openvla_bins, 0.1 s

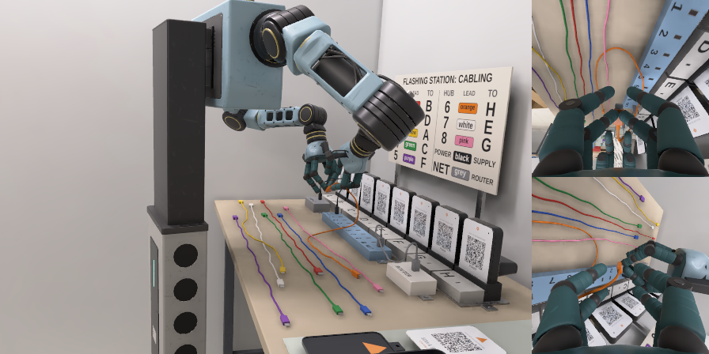R 196 4 1236, -30 55 78, -28 -83 48, 34, tips 19 -25 131, 19 25 131, -19 25 131, -19 -26 131. L 171 29 1308, 14 97 -22, 92 -4 39, 15, tips 18 16 131, 19 -15 131, -19 -10 130, -19 6 128. Base. Camera 407, 3 -98 -18

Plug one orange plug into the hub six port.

124 132 132 131 127 127 58 128 129 128 128 128 128 128 127 128 128 129 128 128 128 128 128 128 128 34 128 128 128 128 128 128 128 128 128 128 128 128 128 128 128
